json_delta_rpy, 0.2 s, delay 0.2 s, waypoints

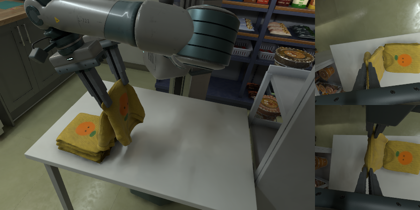R 332 321 252, -24 30 -92, 73 -57 -38, 7. L 407 419 251, -35 16 -92, 73 -57 -37, 7. Base. Camera 462 911 612, -32 -73 -60, -93 36 5

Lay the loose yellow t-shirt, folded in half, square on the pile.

{"right": {"position": {"x": -11.6, "y": 8.8, "z": 0.0}, "rotation": {"roll": -0.1, "pitch": 0.1, "yaw": 1.5}, "grip": 0.05}, "left": {"position": {"x": -13.4, "y": 9.6, "z": 0.0}, "rotation": {"roll": -0.1, "pitch": 0.1, "yaw": 1.5}}, "base": {"forward": 0.3, "left": 1.1, "turn_left": -1.3}}
